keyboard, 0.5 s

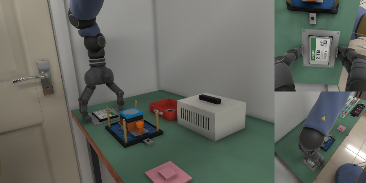R -152 255 712, 0 100 0, -87 0 -49, 119, tips 0 -71 176, 15 70 178, -15 70 178. Camera 277, -2 25 97, 100 8 0

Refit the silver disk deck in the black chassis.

> x4 thumb 0 -4 0 index 0 -8 0 middle 0 -2 0
